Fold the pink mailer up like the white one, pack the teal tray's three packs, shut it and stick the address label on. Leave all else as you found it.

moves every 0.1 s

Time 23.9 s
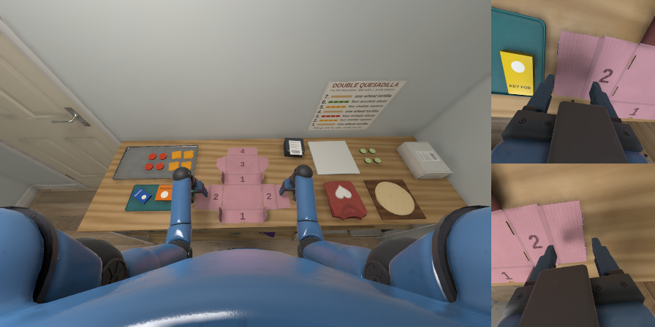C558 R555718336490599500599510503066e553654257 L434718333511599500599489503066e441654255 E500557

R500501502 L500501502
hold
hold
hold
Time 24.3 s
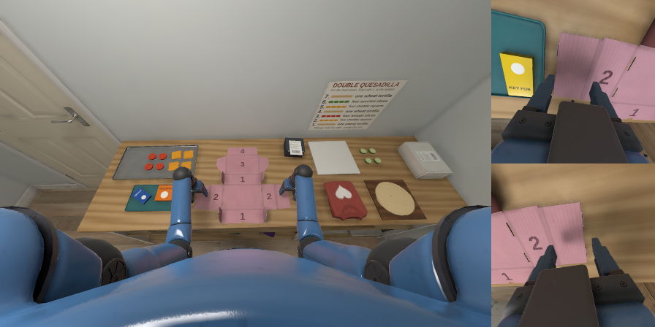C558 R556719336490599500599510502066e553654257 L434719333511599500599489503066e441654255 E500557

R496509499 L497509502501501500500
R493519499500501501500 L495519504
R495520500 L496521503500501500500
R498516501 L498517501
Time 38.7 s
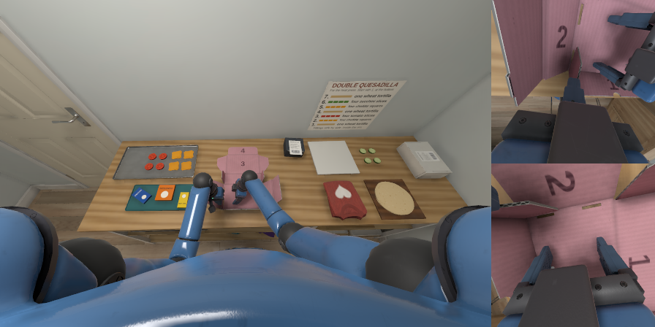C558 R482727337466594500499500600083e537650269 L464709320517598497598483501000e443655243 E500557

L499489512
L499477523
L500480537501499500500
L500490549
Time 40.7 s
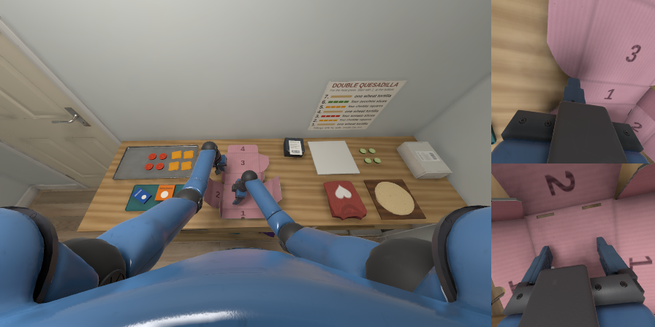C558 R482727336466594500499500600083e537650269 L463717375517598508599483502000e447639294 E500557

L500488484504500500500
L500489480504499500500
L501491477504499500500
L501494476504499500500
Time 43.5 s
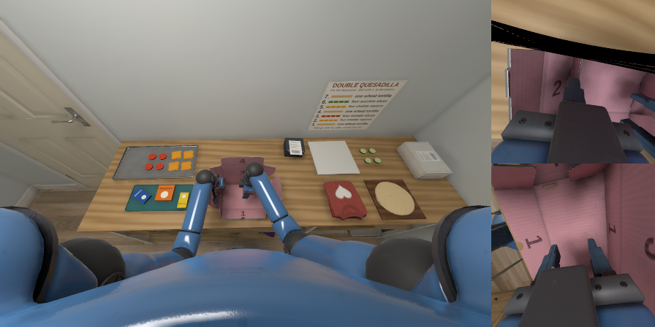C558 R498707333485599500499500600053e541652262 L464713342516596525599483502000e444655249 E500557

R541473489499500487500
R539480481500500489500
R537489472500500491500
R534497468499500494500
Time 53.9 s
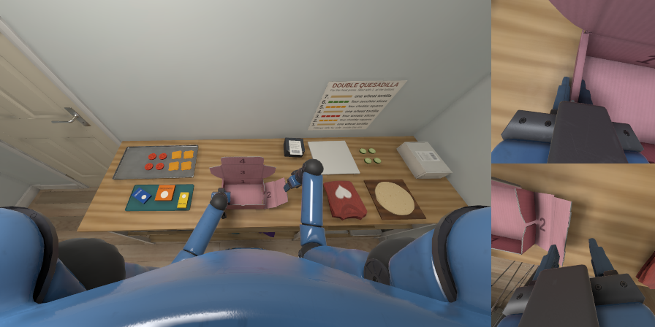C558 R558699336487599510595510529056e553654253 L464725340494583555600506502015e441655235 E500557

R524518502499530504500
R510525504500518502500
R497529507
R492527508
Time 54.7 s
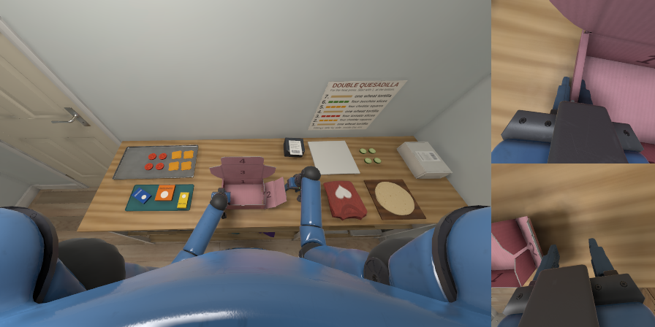C558 R558712340486598514599514501056e553654253 L464725340494583555600506502015e441655235 E500557

R475477501
R471478501
R468482501
R467488501
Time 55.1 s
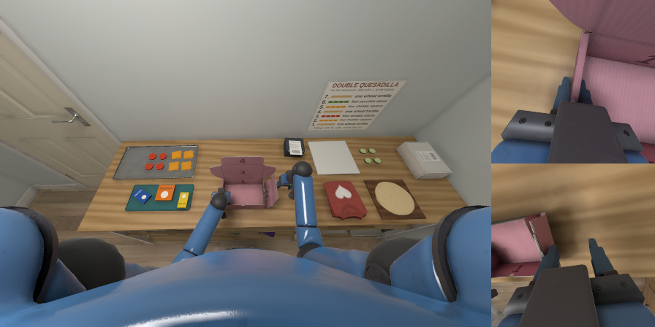C558 R546703339487598514599513501056e551654253 L464725340494583555600506502015e441655235 E500557

R465493501
R465498501
R465503501
R466508501
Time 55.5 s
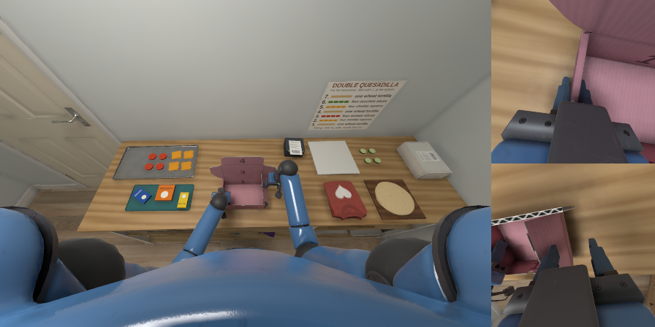C558 R530701339487598514599513501056e549654253 L464725340494583555600506502015e441655235 E500557

R469512501500500500500
R478516501503500497500
R487517501508501495500
R492519500512501495500
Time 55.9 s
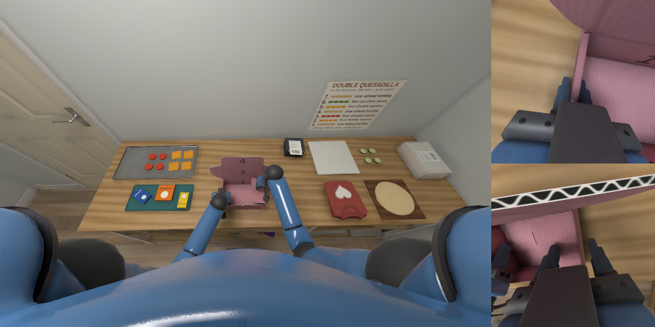C558 R520707339491598519600509501055e548654252 L464725339494583555600506502015e441655235 E500557

R494520500515501496500
R499520500516501496500
R505520500515500495500
R508519500514500496500
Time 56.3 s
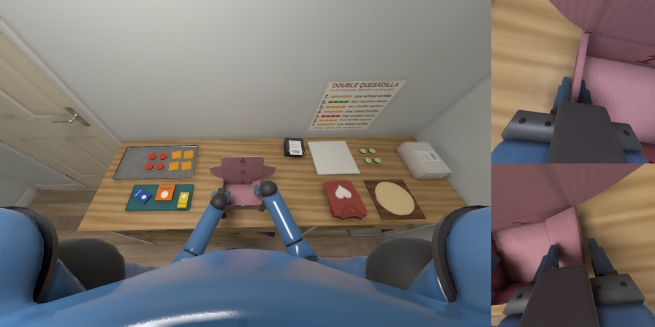C558 R519715339498591542600502501056e551655242 L464725340494583555600506502015e441655235 E500557

R509518500514500498500
R508516503511500499500
R505512506507500499500
R502507505504500499500
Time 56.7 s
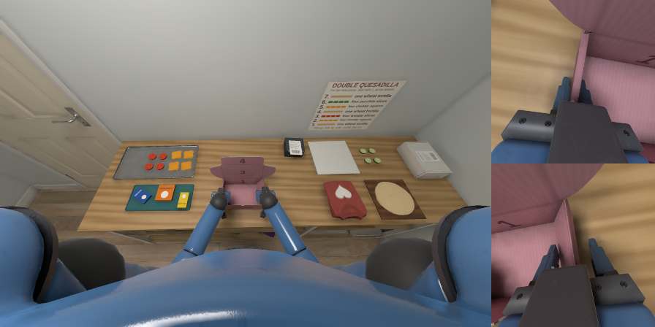C558 R522721340500583556600500501056e554655236 L464725340494583555600506502015e441655236 E500557

hold
hold
hold
R502504501500500498460
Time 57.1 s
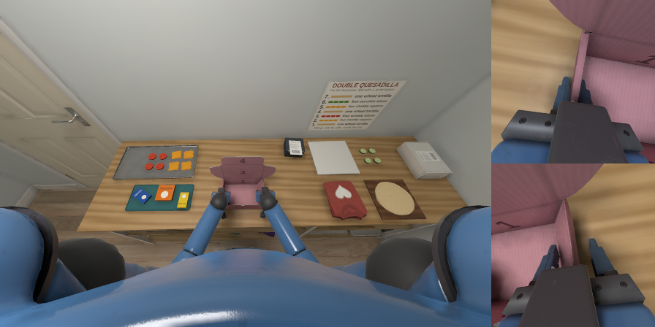C558 R522722340500582557600499501056e554655236 L464725340494583555600506502015e441655235 E500557

R504507501500500496460
R504506501499500495460
R504504502499500495462
R504502502500500496500
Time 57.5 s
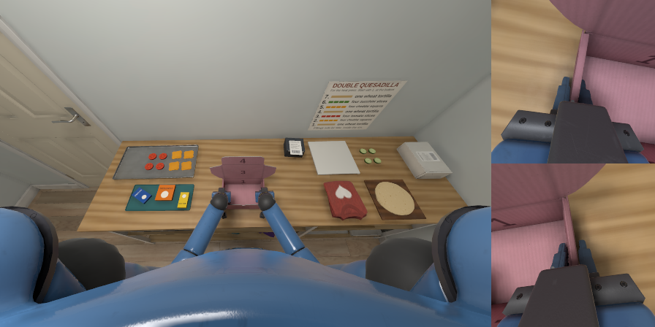C558 R523723340504582557600494501020e554655237 L465725340494583555600506502015e441655236 E500557

L497506502
hold
R503500502
R503499502501500499492
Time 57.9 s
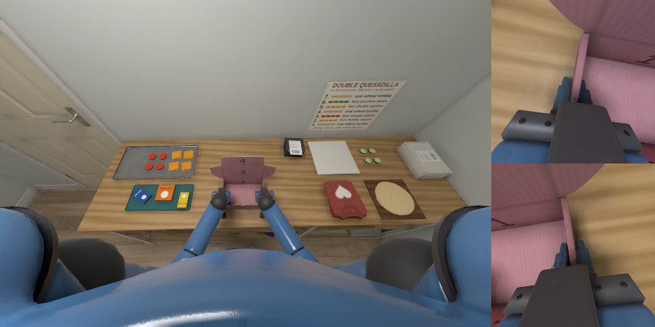C558 R523723340504582557600494501017e553655237 L465725340494583555600506502015e441655236 E500557

hold
R503502502
R502506502
R502508501
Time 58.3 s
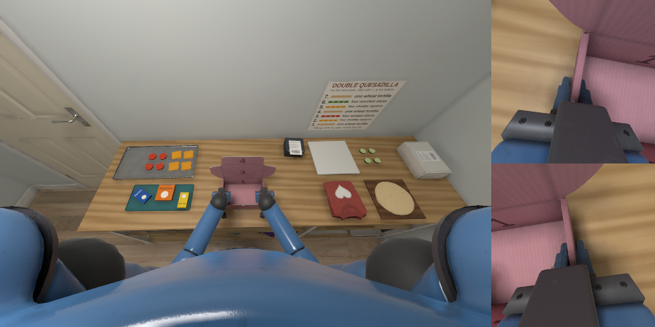C558 R523723341504582557600494501016e553655238 L464725340494583555600506502015e441655236 E500557

R502511501500500498505
R503514501
R502516501
R502517501
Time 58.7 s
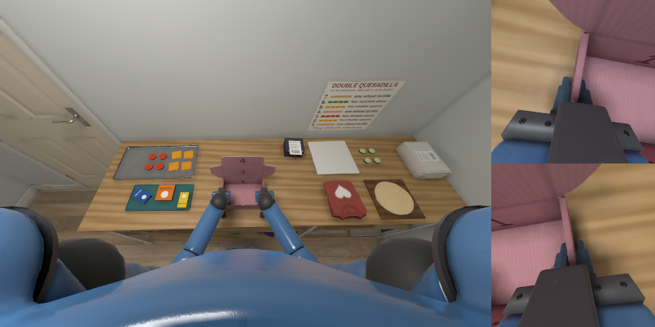C558 R523724341505583556600494501016e553655239 L464725341494583555600506502015e441655237 E500557

R502516502
hold
hold
hold
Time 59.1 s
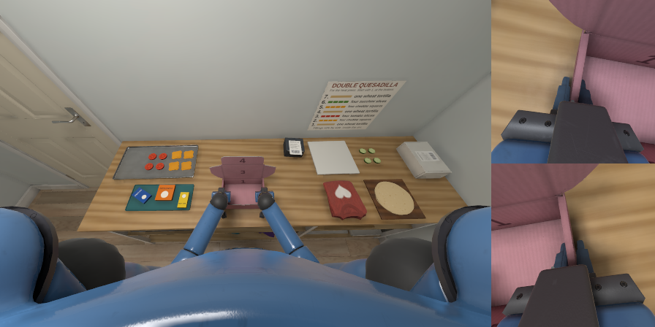C558 R523725341505583555600493500016e553655239 L464725341494583555600506502015e441655237 E500557

hold
hold
R501508502502499499540 L497505502502500502540
R501503502502499499540 L498503502502500501540
R500500502503499501540 L498501502503500500540
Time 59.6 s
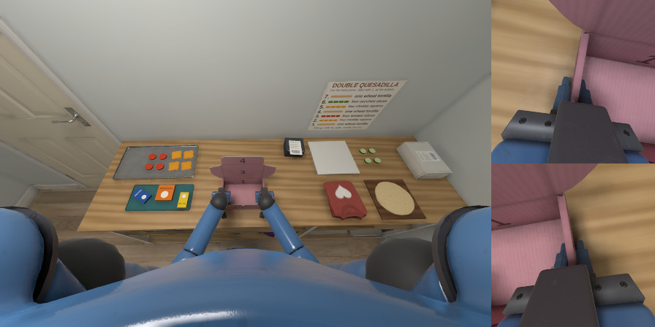C558 R523725340505583555600494500015e553655238 L464725340494583555600506502015e441655235 E500557

R498497503503499503540 L499498502503500498540
R498495502502499503540 L500496501502500496540
R498493501502499503529 L500494500502501496500
R499486497504499504500 L500487498503501497500
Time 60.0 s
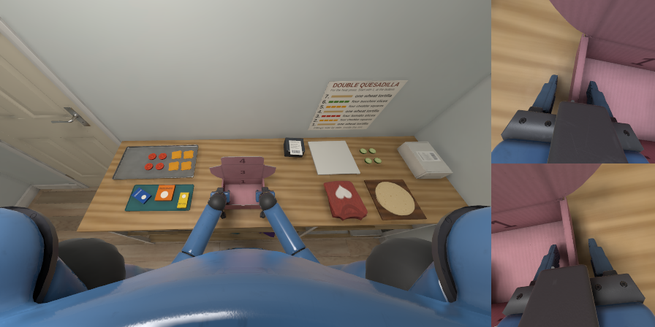C558 R522722340501582557600498501055e554655236 L465723339498582557600501502057e440655232 E500557

R500477494506499503500 L500479495505500498500
R500470492507499503500 L500473493507501498500
R499466491507499503500 L501469492507501498500
R500463492505499502500 L500466492504501499500
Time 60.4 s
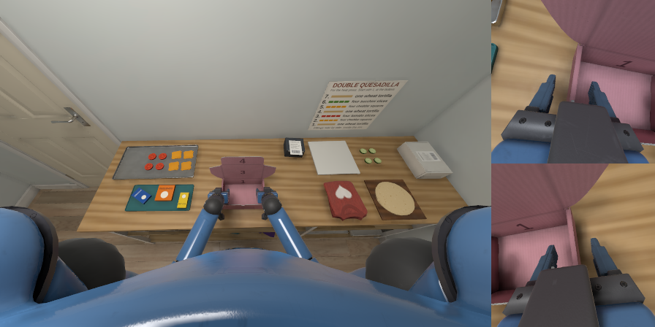C558 R522710337496577564600503503063e558654227 L465711337502577564600497501062e438653225 E500557

R501462492502499501500 L500465492
R507466488495499499500 L498466491495501500500
R515474482488500497500 L494470487489501501500
R523488477483501496500 L487482480485500503500
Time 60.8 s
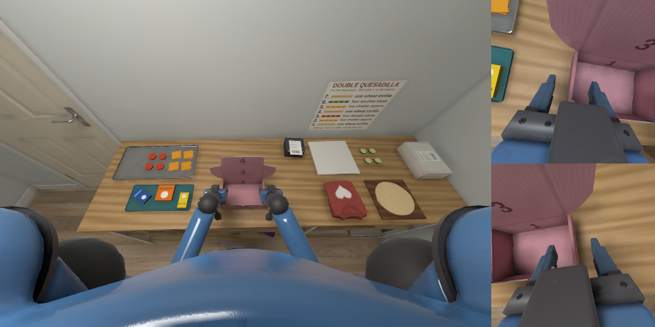C558 R526695331496581559600502503063e559653223 L464696332502581559600498499062e437653222 E500557

R528499474480501496500 L481495474481500503500
R529503473479502497500 L480502472479500502500
R527505475479502498500 L480504474479499501500
R525505479481502499500 L482505477481499501500
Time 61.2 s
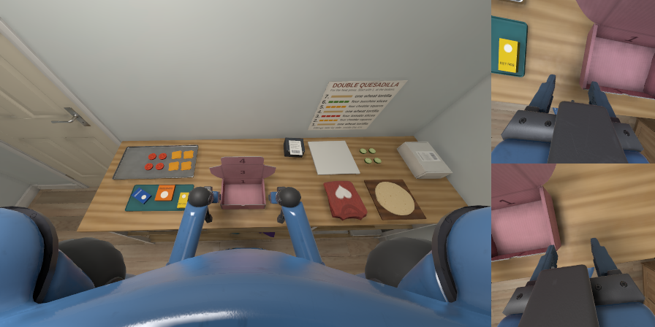C558 R538695320501595532600499501063e555653224 L455696320500594533600501500062e440653224 E500557

R521504483483502500500 L485504481483499500500
R512503489489501501500 L491503489489499499500
L497501496496500500500
hold
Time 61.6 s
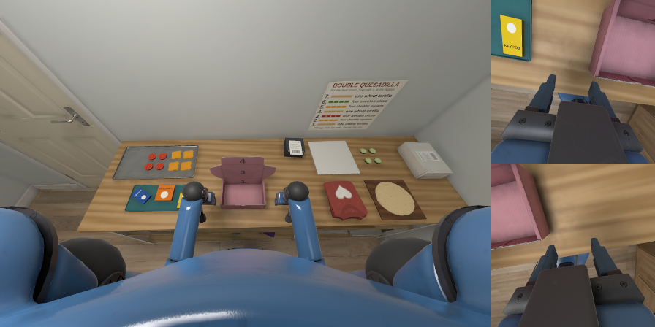C558 R543696314500599517600500500063e553654226 L451697314500599517600500500062e442654226 E500557

hold
hold
hold
B500502501
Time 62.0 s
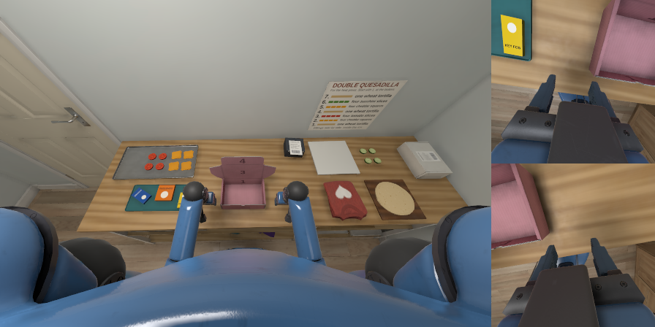C558 R543696315500599517600500500063e553654227 L451697315499599517600500500062e442654227 E500557

B500508505
B499518510
B499529516
B499538520
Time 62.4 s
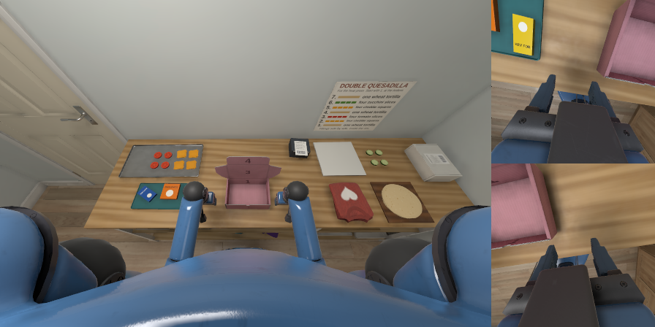C558 R542697314500599517600501500063e550654227 L450696315499599517600501500062e439654227 E500557

B499544524
B498549527
B498552528
B498552529
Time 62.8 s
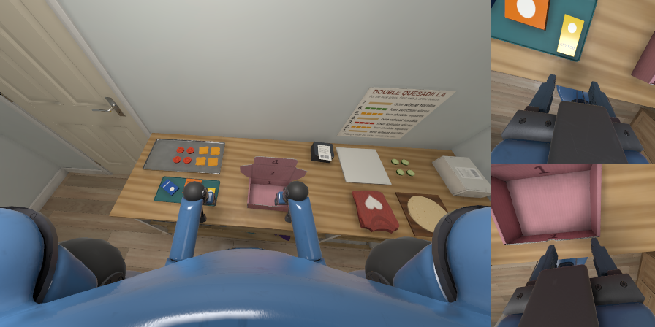C558 R544696314500599517600500500063e553654226 L451697314500599517600500500062e442654226 E500557

B498551529
B498549527
B499545525
B499539522
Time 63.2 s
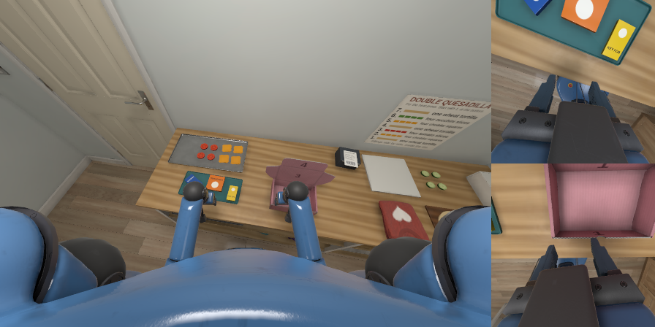C558 R544696315501599517600500500063e554654227 L451697315500599517600500500062e442654227 E500557

B499532518
B500523513
B500513508
hold
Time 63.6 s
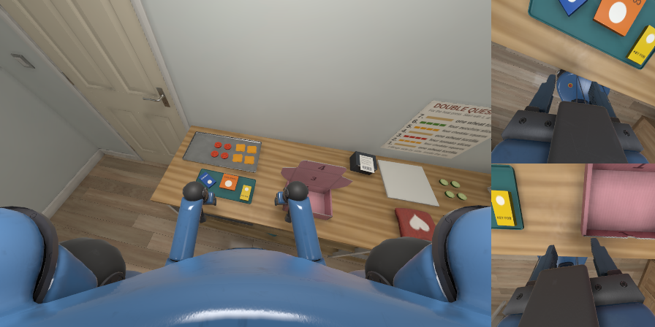C558 R544696315501599517600499500063e555654227 L452697315500599517600500500062e443654227 E500557

hold
hold
hold
hold
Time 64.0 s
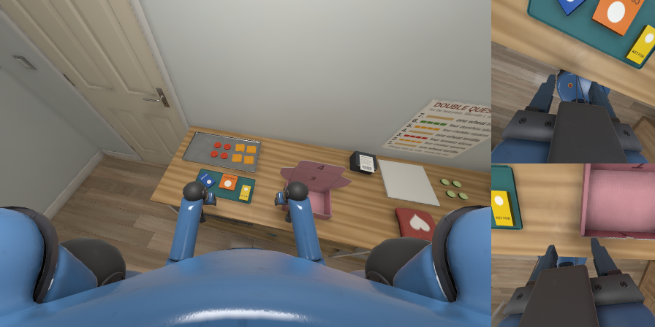C558 R543696314500599517600500500063e552654227 L451697315499599517600501500062e440654227 E500557

hold
hold
hold
hold
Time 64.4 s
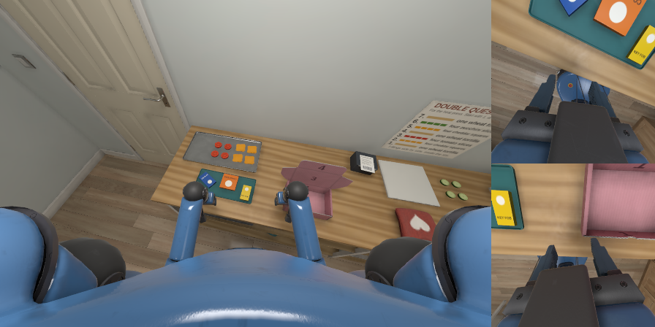C558 R544696314500599517600500500063e554654227 L451697315500599517600500500062e442654227 E500557

R499496509501500501500 L497504513500494499507
R495493519503500501500 L492508527501488498500
R491499530501500500500 L490511536501485498500
R488508538498500500500 L488512541501483498500
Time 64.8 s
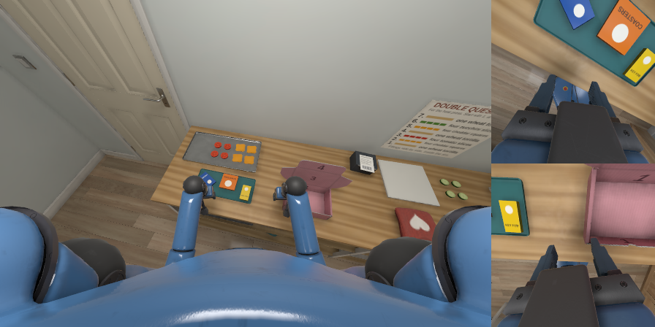C558 R541695322500598519600501500063e552655235 L448700325499598518599498515066e443655236 E500557

R488512542496500501500 L487513544500482497500
R489513543494499501500 L487513546500481497500
R489512542493499500500 L488513546499482497500
R489511539493500499500 L488513545498482497500
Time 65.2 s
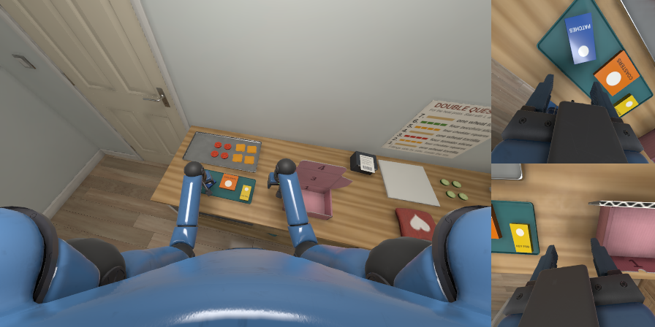C558 R536701341499600510600501500063e549654256 L443706344499599516590494542069e443654255 E500557

R490509535493500499500 L487514543496483497500
R491507529493500500500 L489516539494485498500
R495504516495500500500 L492520528491487498500
L496523515490489499500
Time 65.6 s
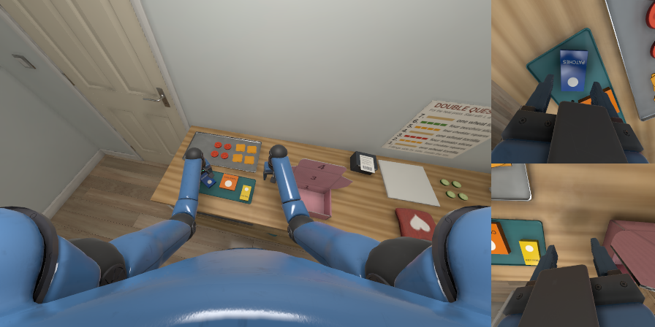C558 R533704353500600500600500500063e546649274 L438714361500600506578496563069e442647278 E500557

R500500499 L499514505493494500500
L500503500
hold
hold
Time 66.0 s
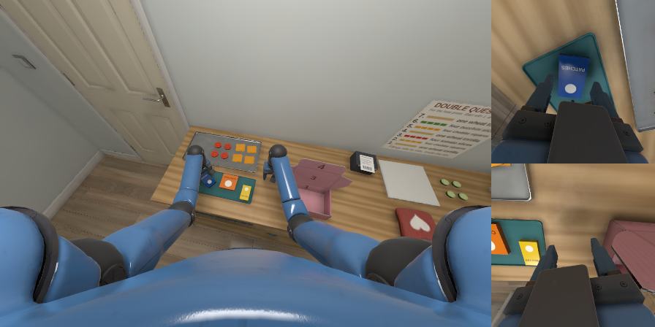C558 R532704353500600500600500500063e545649275 L437717363499600500574500567069e441644285 E500557

hold
L500501500
R500500501 L500501500
L499501500
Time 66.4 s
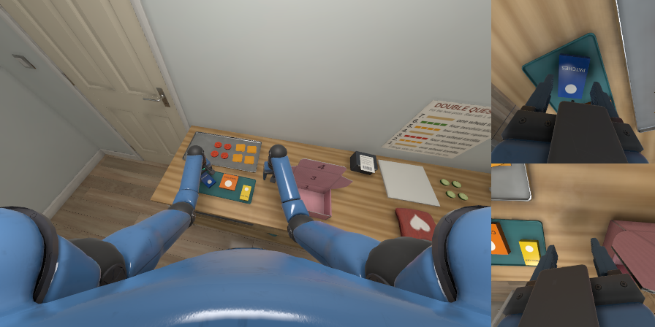C558 R532704353500600500600500500063e546649274 L438718363499600500574500567069e441644284 E500557

hold
hold
hold
hold
